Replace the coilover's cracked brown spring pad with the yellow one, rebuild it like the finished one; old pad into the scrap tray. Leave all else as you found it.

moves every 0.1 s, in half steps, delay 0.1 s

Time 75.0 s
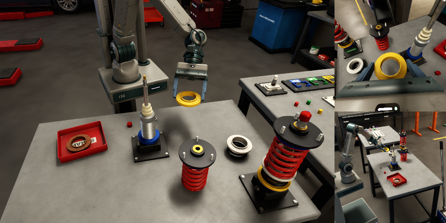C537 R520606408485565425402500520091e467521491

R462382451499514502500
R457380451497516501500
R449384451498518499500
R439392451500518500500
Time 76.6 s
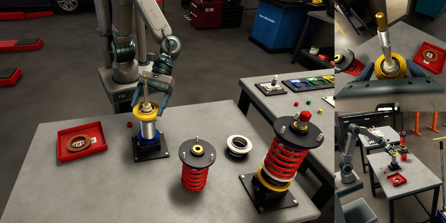C537 R483610389465564432411500546091e459520487

R500566500
R500566500
R500568500
R500566500
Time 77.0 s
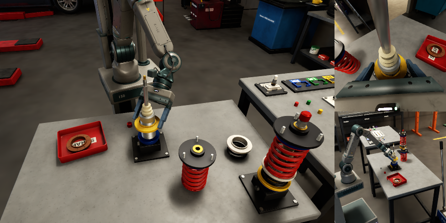C537 R483624389465564432411500546091e463524480

R499552502
R499536502
R500516500
R500506500
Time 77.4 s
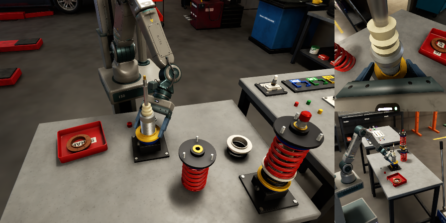C537 R483633389465564432411500546091e466529474

hold
hold
R500502500
R500504500500500500519
hold
